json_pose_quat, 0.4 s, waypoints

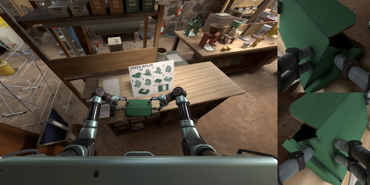R 485 -101 965, -1 71 -70, 64 55 54, 30, tips 0 -24 146, 12 23 147, -12 23 147. L 482 102 965, -2 -71 -70, -64 55 -54, 30, tips 0 24 145, 12 -23 147, -12 -24 146. Base. Head 0 53. Camera 127 0 1618, 60 0 -80, 0 -100 0
{"right": {"position": [0.485, -0.101, 0.965], "rotation": [0.137, -0.311, -0.868, -0.361], "gripper": 0.030, "thumb": [0.000, -0.024, 0.146], "index": [0.012, 0.023, 0.147], "middle": [-0.012, 0.023, 0.147]}, "left": {"position": [0.482, 0.102, 0.965], "rotation": [0.139, 0.313, -0.868, 0.360], "gripper": 0.030, "thumb": [0.000, 0.024, 0.145], "index": [0.012, -0.023, 0.147], "middle": [-0.012, -0.024, 0.146]}, "base": [0.000, 0.000, 0.000], "head": [0.000, 0.926]}

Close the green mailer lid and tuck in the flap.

{"right": {"position": [0.484, -0.101, 0.966], "rotation": [0.137, -0.313, -0.868, -0.362], "gripper": 0.031, "thumb": [0.000, -0.024, 0.145]}, "left": {"position": [0.484, 0.102, 0.965], "rotation": [0.139, 0.314, -0.868, 0.360], "gripper": 0.031, "thumb": [0.000, 0.025, 0.145], "index": [0.012, -0.024, 0.147], "middle": [-0.012, -0.024, 0.147]}, "base": [0.000, 0.000, 0.001]}
